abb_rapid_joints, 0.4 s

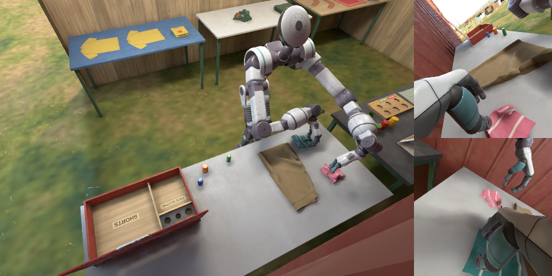R joints 79 19 -86 117 20 -106 100, 561 100 23, 0 0 -100, 97 -23 0, 48, tips 21 24 153, 29 92 154, 6 92 154. L joints 92 18 -60 59 91 -77 -59, 865 7 121, 0 0 -100, 0 100 0, 45, tips 21 -25 153, 30 -91 154, 6 -90 154. Torso joints 469. Base. Camera 1200 -1077 1369, -57 25 -78, 39 92 0
T_ROB_R: MoveAbsJ [79.3,19.1,-85.8,116.5,20.3,-106.5,99.6], vmax, fine, tool0;
T_ROB_R: g_MoveTo 47.6;
T_ROB_R: Set_thumb [21.0,24.2,153.1];
T_ROB_R: Set_index [29.5,92.0,154.5];
T_ROB_R: Set_middle [5.8,92.4,154.5];
T_ROB_L: MoveAbsJ [91.5,18.4,-59.6,58.6,91.1,-77.0,-59.5], vmax, fine, tool0;
T_ROB_L: g_MoveTo 45.5;
T_ROB_L: Set_thumb [20.8,-24.8,153.5];
T_ROB_L: Set_index [29.8,-91.0,154.3];
T_ROB_L: Set_middle [5.7,-90.4,154.2];
Set_torso [468.5];
Set_base [0.0,0.0,0.0];

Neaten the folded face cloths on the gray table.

T_ROB_R: MoveAbsJ [79.0,19.1,-86.0,116.1,19.9,-106.0,99.5], vmax, fine, tool0;
T_ROB_R: g_MoveTo 43.0;
T_ROB_R: Set_thumb [22.0,28.1,153.1];
T_ROB_R: Set_index [29.5,90.0,154.5];
T_ROB_R: Set_middle [5.8,90.4,154.4];
T_ROB_L: MoveAbsJ [91.6,18.4,-59.6,58.4,91.1,-77.0,-59.6], vmax, fine, tool0;
T_ROB_L: g_MoveTo 45.7;
T_ROB_L: Set_thumb [21.1,-24.1,153.3];
T_ROB_L: Set_index [29.8,-91.1,154.2];
Set_base [0.1,0.0,0.0];
